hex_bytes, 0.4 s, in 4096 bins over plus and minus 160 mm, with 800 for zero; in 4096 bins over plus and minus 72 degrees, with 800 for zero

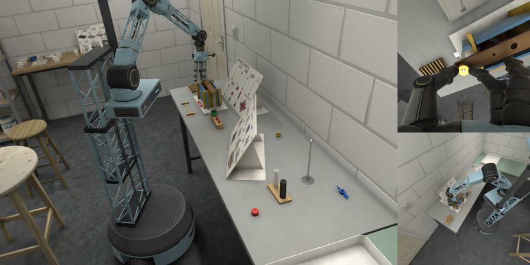R -62 848 2186, -1 100 -2, -23 -2 -97, 21, tips 0 -23 174, 30 96 176, 0 21 177, -30 105 172. Base. Camera 1034, -6 52 85, 99 11 0

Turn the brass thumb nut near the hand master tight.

8008008027FF7F6979FFF8007BC8288008327EB80086B8418008227E6800800800
